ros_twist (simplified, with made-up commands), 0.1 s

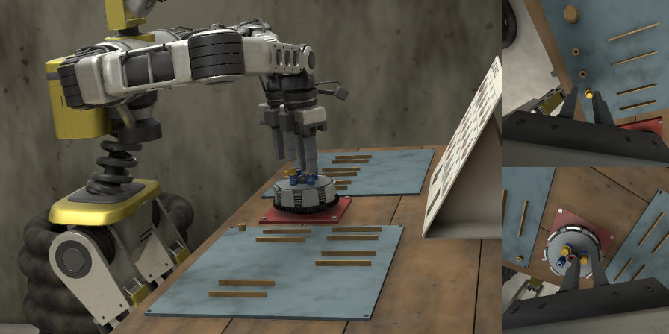R 398 -16 98, 2 3 -100, 64 -77 0, 21. L 279 249 62, 0 0 -100, 87 -49 0, 28. Base. Camera 801 -1585 471, -31 93 -22, 95 29 -10

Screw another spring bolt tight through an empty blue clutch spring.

right_twist: {linear: {x: 0.000, y: 0.000, z: 0.000}, angular: {x: 0.00, y: 0.00, z: 0.00}}
right_gripper: {position: 0.015}
left_twist: {linear: {x: 0.000, y: 0.000, z: 0.000}, angular: {x: 0.00, y: 0.00, z: 0.00}}
left_gripper: {position: 0.028}
cmd_vel: {linear: {x: 0.000, y: 0.000}, angular: {z: 0.00}}
